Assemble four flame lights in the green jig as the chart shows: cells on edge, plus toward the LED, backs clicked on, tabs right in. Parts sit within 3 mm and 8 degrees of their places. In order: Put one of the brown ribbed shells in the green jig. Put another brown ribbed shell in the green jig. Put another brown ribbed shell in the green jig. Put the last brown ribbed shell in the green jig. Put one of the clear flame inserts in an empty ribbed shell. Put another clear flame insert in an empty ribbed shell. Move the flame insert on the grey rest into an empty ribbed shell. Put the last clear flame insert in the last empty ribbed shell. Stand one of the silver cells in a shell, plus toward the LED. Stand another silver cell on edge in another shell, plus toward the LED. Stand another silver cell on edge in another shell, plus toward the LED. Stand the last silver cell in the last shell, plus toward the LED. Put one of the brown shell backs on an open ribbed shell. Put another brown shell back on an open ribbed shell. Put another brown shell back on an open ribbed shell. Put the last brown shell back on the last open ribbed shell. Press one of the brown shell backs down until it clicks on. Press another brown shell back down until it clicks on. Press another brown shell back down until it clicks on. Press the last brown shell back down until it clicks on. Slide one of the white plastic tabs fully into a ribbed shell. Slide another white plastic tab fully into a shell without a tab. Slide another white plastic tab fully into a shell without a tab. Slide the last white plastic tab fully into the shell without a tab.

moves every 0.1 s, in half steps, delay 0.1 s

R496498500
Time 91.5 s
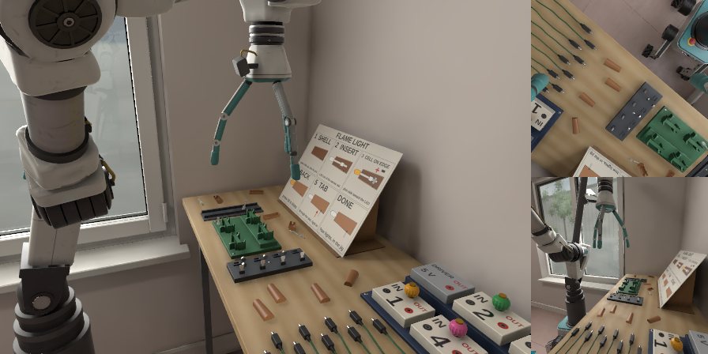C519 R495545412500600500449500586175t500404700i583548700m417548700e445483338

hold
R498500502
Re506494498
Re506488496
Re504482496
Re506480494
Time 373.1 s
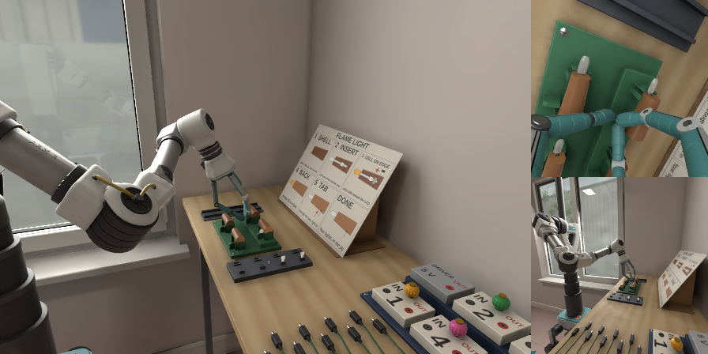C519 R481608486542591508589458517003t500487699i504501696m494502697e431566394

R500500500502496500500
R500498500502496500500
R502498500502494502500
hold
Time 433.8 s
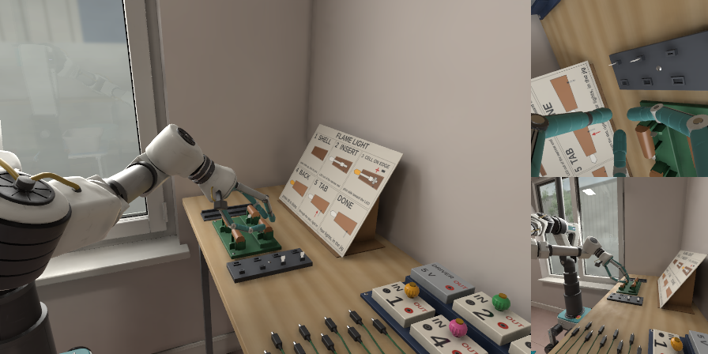C519 R496593446565568534425549544020t500483700i515508699m486509700e427540334

R528544464447458436500
R524556467448462440500
R522562471451468446500
R517558476458476455500
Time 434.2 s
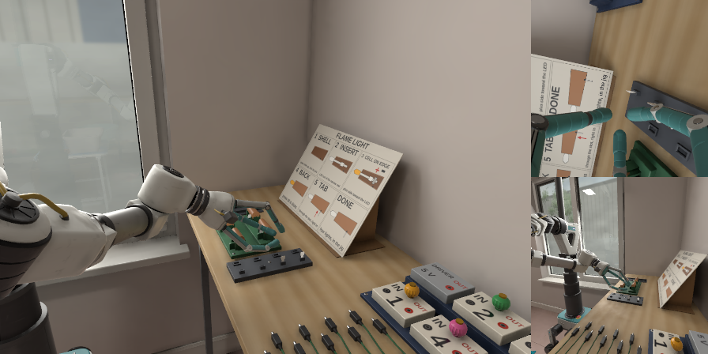C519 R502601439579552533444582506021t500483700i515508699m486509700e423542330

R510548485468482468500
R505526491481490480500e499506504
hold
R500500500
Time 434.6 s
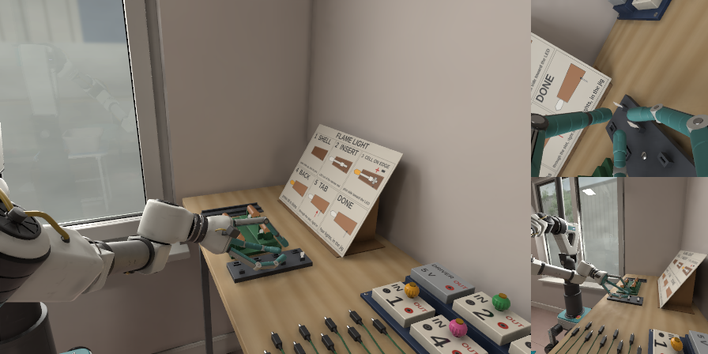C519 R505608436584543533460590485021t500483700i515508699m486509700e422545331

hold
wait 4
R500494500
hold
hold
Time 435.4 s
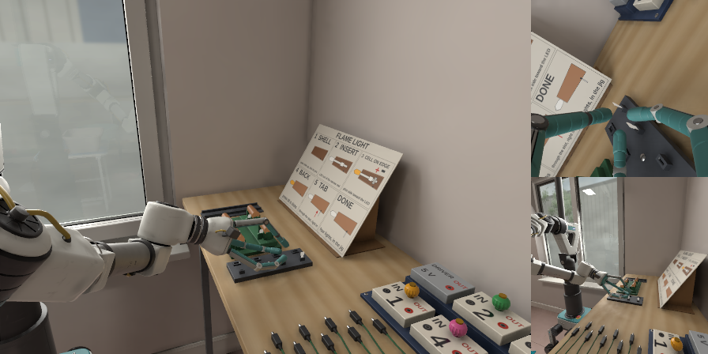C519 R505608436584542533461591485021t500483700i515508699m486509700e422545331

hold
R498508502
R498518502
R496518503
